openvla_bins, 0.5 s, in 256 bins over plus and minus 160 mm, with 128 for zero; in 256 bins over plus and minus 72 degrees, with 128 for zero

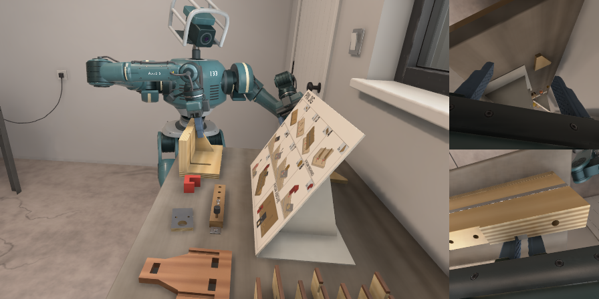R -83 -56 989, 13 92 36, 4 -37 93, 11. L 269 -82 1053, 17 92 -35, 79 -34 -51, 88. Base. Camera 1240, 5 -93 -37

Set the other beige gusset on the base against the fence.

128 126 127 128 128 128 73 128 128 128 128 128 128 205 128 128 128
